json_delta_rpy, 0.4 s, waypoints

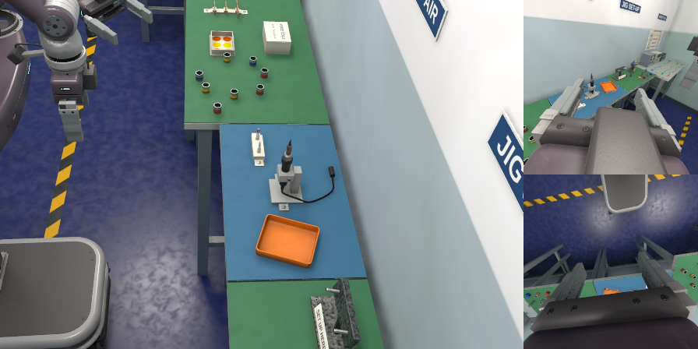R 297 -184 329, 0 0 -100, 0 100 0, 94. L 385 95 353, 70 -71 -7, -71 -69 -10, 94. Base. Camera 496 -1031 1077, 14 67 -73, 99 -11 9

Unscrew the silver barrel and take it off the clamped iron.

{"right": {"position": {"x": -0.9, "y": 0.7, "z": -0.1}}, "left": {"position": {"x": -0.6, "y": 0.6, "z": 0.3}, "rotation": {"roll": 0.0, "pitch": -0.1, "yaw": 0.0}}, "base": {"forward": 52.7, "left": -9.6, "turn_left": 0.0}}
